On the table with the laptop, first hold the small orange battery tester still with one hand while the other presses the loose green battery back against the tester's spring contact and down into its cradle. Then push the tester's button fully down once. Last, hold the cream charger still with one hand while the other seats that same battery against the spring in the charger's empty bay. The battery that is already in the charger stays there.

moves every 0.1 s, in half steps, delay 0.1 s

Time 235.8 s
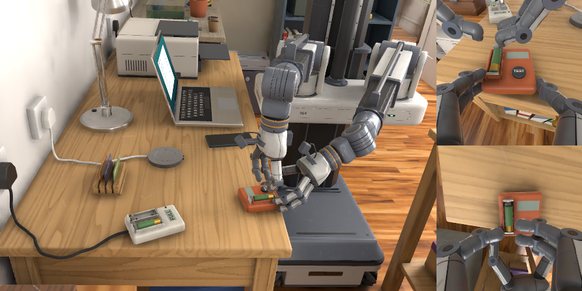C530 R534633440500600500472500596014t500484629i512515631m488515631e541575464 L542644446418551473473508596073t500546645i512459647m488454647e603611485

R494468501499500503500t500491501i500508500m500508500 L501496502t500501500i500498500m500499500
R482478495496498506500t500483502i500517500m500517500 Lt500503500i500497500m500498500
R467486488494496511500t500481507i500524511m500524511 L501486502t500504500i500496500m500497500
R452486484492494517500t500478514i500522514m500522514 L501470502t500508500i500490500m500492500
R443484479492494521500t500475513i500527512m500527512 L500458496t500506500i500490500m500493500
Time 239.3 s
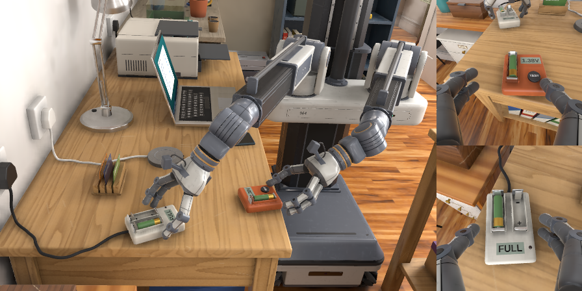C530 R474645418443579476455495589088t500446646i512552647m488551647e519596455 L545639440418551473473507596092t500555645i512446647m488446647e606607479

R496506502t500501500i500500499m500500499
Ri500502500m500502500
Rt500500499i500496499m500496499
Rt500503500i500495500m500495500
Rt500505500
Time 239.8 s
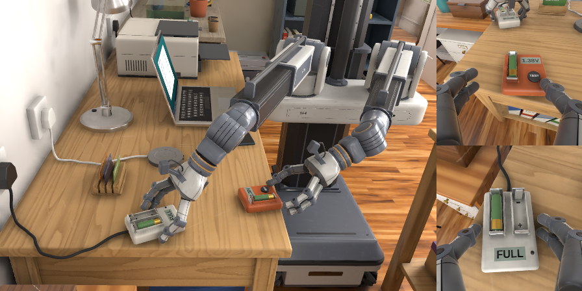C530 R474646418443579476455495589078t500451645i512546646m488546646e519597455 L545639440418551473473507596092t500555645i512446647m488446647e606607479

Rt500504500i500497499m500497499
hold
Rt500498500i500499500m500499500
Rt500511500i500489500m500490500
Rt500525496i500479498m500480498 Lt500500501
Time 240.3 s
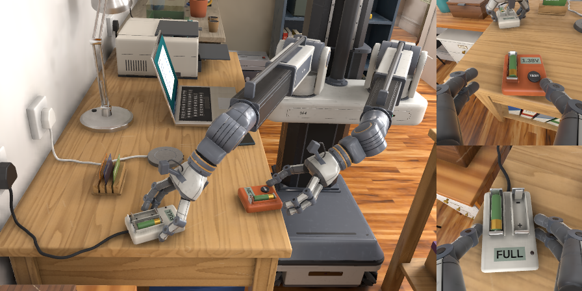C530 R474646418443579476455495589072t500454646i512543646m488543646e519597455 L545639440418551473473507596092t500555645i512446647m488446647e606607479

Rt500532494i500475496m500475496
Rt500527495i500479497m500479497 L501500502499500498500
Rt500524496i500481494m500481494 L501500502
Rt500521497i500483494m500484494
R500496504t500519497i500485495m500486495
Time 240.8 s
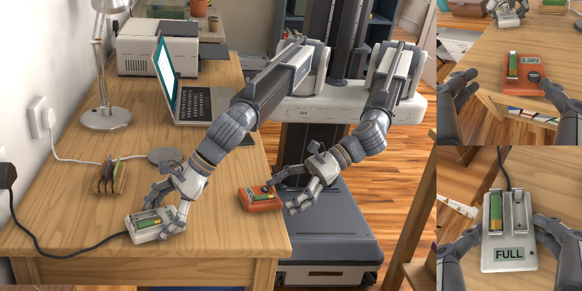C530 R474646418443579476455495589069t500455645i512541644m488541644e519597455 L545639440418551474473507596092t500555646i512446647m488446647e606607479

R500496524t500516498i500488497m500488497 Lt500500499
R500496546500498500500t500513499i500491499m500491499
R499496562t500509500i500493500m500494500
R498496566t500507500i500495500m500496500
R499496568t500505500i500496500m500497500
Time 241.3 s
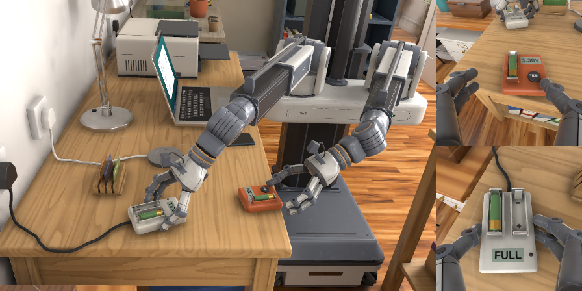C530 R473646429444579475454495589071t500454645i512542644m488541643e519597466 L545639440418551474473507596092t500555645i512446647m488446647e605607479

R499496568500498500500t500506500i500495499m500496499
R499496568t500509499i500493499m500494499
R499496568t500511499m500493499
R498496564501500502500i500493499
R500496559501498502500t500509500m500494500
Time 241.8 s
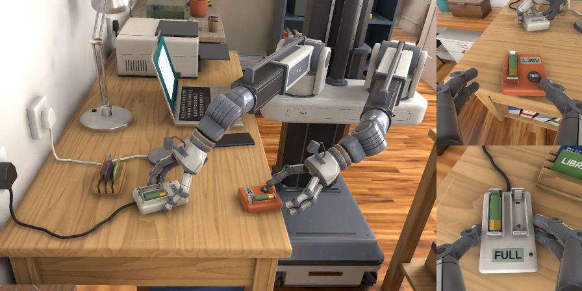C530 R473646445444579474453495588070t500454645i512542643m488541643e520597483 L545639440418551473473507596092t500555645i512446647m488446647e605607479

R499498548t500506500i500495500m500496500
R499498538t500504500i500497500m500497500
R501496522t500502500i500499500m500499500 Lt500500501
Rt500499500i500500501m500501501
Rt500498500i500502503m500502503
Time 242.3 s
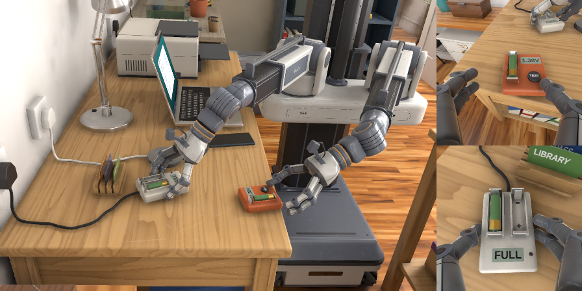C530 R473646453444578474453495588073t500452645i512543644m488542644e520597491 L545639440418551473473507596092t500555646i512446647m488446647e606607479

Rt500497500i500503503m500503503
Rt500496500i500504502m500504502
Rt500490500i500512501m500512501
Rt500492500
Rt500495500
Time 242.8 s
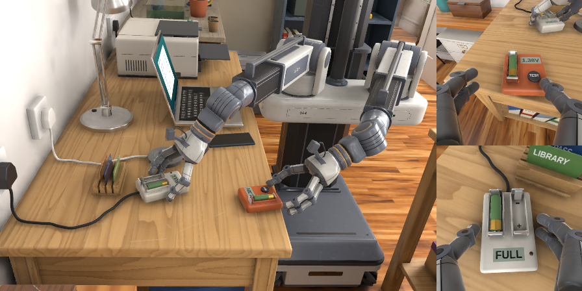C530 R473646453444578474453495588093t500443645i512554647m488553647e520597490 L545639440418551474473507596092t500555646i512446647m488446647e606607479

Lt500500499
R501498502
hold
hold
hold
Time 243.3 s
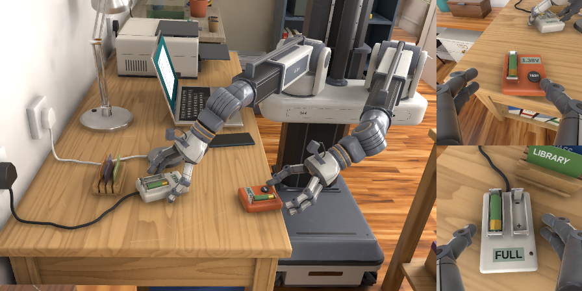C530 R473646453444578474453495588096t500442645i512556647m488556647e520597490 L545639440418551473473507596092t500555645i512446647m488446647e605607479

R503492501
R509474505
R517452508
R519440509
R517436508
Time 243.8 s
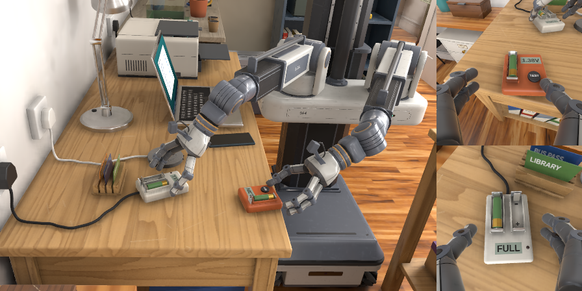C530 R475638454444578474453495588096t500442645i512556647m488556647e522591492 L545639440418551473473507596092t500555645i512446647m488446647e605607479

R512436508 Lt500500501
R511438506t500506500i500497500m500497500
R518458501500502496500t500514498i500489500m500489500
R528480494502502490500
R542492490504504485500i500489497m500489496
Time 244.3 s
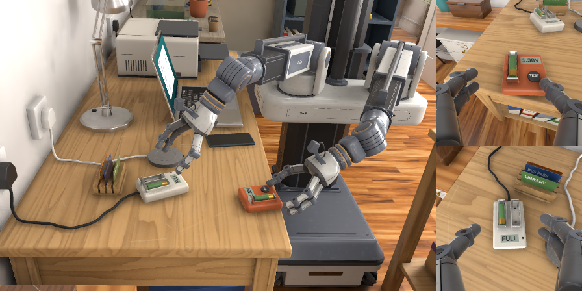C530 R480627454446580475453496588077t500454644i512548647m488548647e525581491 L545639440418551473473507596092t500555646i512446647m488446647e606607479

R553490486505506482500t500504498i500489490m500489489
R559490485505506481500t500503496i500488485m500487484
R561490484504506479500t500506493i500489487m500489488
R562490486506508478500t500511489i500489493m500489494
R561490484506508478500t500511489i500489497m500490498
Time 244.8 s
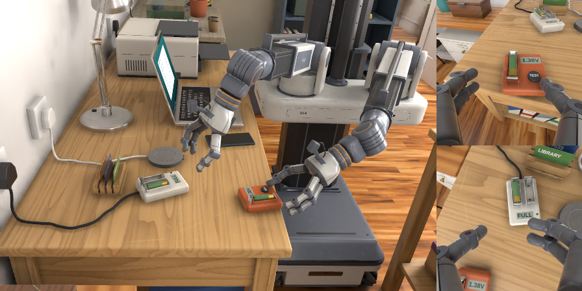C530 R494625451459589481458500591049t500463636i512530631m488529631e530575484 L545639440418551474473507596092t500555646i512446647m488446647e606607479

R563494483506508478500t500508493i500488499m500487499 Lt500500499
R561498484506508478500t500505497i500489499m500489499
R561502484506508480500t500504500i500495500m500495500
R561504484506506480500t500504500i500496500m500496500
R561508484508506479500t500505500
